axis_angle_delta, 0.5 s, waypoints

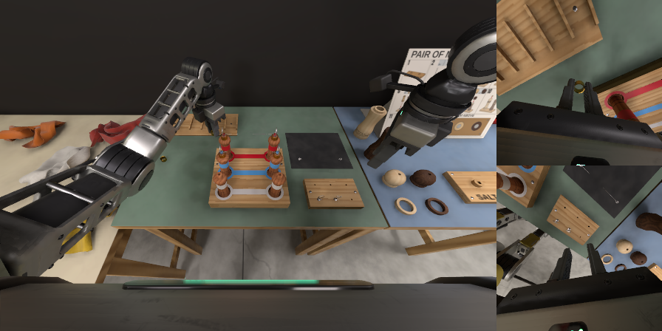R 341 -290 196, 0 0 -100, 77 -64 0, 30. L 557 126 71, 3 -3 -100, -65 -76 0, 19. Base. Head 0 55. Camera 112 0 489, 57 0 -82, 0 -100 0

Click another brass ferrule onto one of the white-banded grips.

right position: 0.0 0.0 0.0
left position: -5.7 -13.4 11.2; rotation: -0.25 -0.21 -0.94 18.0; gripper: 0.0
base: 0.0 0.0 0.0
